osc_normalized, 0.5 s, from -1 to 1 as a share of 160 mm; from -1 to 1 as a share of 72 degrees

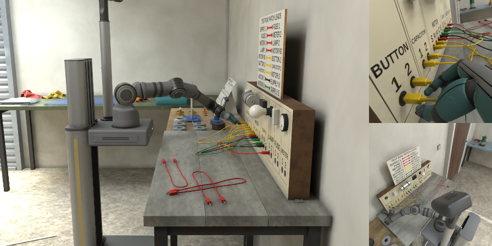R 647 194 77, 85 -8 -53, -9 -100 0, 7, tips 12 25 104, 13 55 105, 5 34 57. Base. Camera 365 -1802 499, -1 98 -21, 100 1 0

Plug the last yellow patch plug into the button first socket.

[0.003, 0.007, 0.014, 0.005, -0.002, 0.004, 0.90, 0.002, 0.020, -0.002, -0.004, -0.027, 0.000, -0.001, 0.013, 0.021, 0.000, 0.000, 0.000]
